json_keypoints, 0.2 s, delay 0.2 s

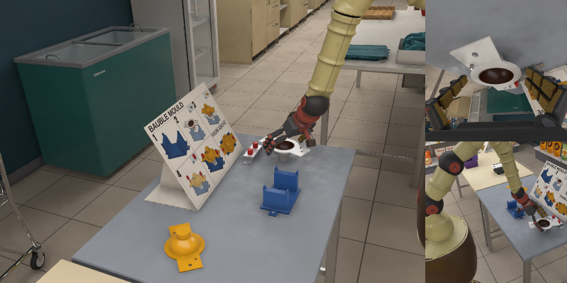R 653 -105 51, 46 -40 -79, 66 75 0, 132. Camera 315 1196 746, 39 -81 -45, -91 -40 -6
{"arm": {"points": [598.2, -56.3, 146.2, 602.5, -161.7, 51.0, 703.4, -48.1, 51.1]}}

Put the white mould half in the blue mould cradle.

{"arm": {"points": [598.1, -56.4, 145.7, 614.1, -148.6, 50.5, 691.8, -61.2, 50.7]}}
